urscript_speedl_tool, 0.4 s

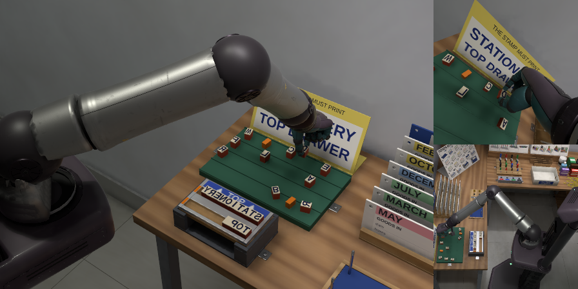R 179 1031 1129, 0 100 0, 53 0 85, 7, tips 15 30 124, 16 62 125, 7 43 72, -9 40 63, -21 39 58. Base. Camera 1087, -2 67 74, 100 3 0

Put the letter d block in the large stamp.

speedl(in_tool([0.039, -0.200, -0.069, 0.00, 0.00, 0.05]), a=5)
rq_move(255)
set_thumb([0.000, 0.004, -0.003])
set_index([-0.002, -0.003, -0.001])
set_middle([0.000, 0.001, -0.011])
set_ring([-0.001, 0.000, -0.010])
set_little([0.001, 0.000, -0.007])
set_base([0.000, 0.000, 0.000])
